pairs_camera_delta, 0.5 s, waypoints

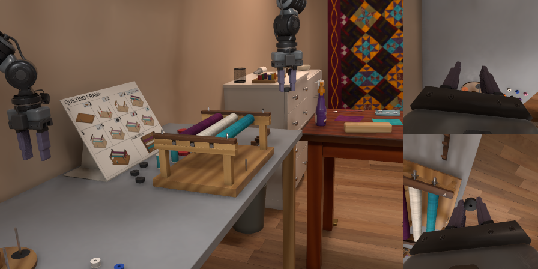R 294 -162 1364, 6 96 26, 100 -8 6, 28. L -428 52 1023, 6 96 26, 95 2 -30, 45. Base. Camera 1262, -6 -96 -26

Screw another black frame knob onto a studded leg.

R: position x=+0 y=+0 z=+0 grip=-27 | L: position x=+113 y=+21 z=+159 rotation rx=-0.9 ry=-11.9 rz=-3.3 | base forward=+0 left=+0 turn_left=+0.0
